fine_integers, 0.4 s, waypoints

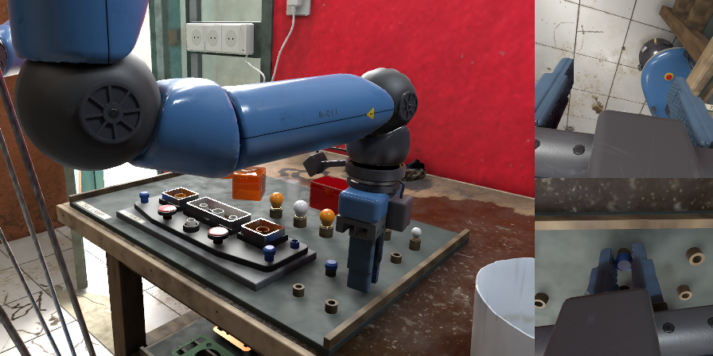R 364 -297 29, -1 0 -100, -100 -9 0, 18. L 406 444 145, 0 0 -100, 0 -100 0, 94. Base. Camera -122 -510 320, 76 58 -30, 61 -79 3
36449,-29734,2856,23197,-21154,-77,1844,40551,44364,14538,-31414,-2,5,9400,0,0,0

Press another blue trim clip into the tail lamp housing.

36470,-29732,3295,23231,-21131,-67,24,40540,44360,14546,-31414,-1,3,9400,-22,-33,1
